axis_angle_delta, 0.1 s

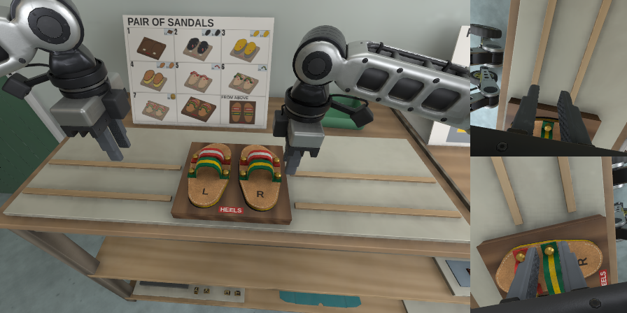R 421 -90 103, 0 1 -100, -100 2 0, 24. L 400 235 147, 0 0 -100, 100 0 0, 24. Base. Head 3 46. Camera 121 5 426, 69 4 -72, 5 -100 0

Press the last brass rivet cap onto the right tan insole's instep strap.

right position: -1.0 -3.7 2.5; rotation: -0.30 0.93 0.19 0.1
left position: 0.0 0.0 0.0
base: 0.0 0.0 0.0
head: -0.1 -0.1
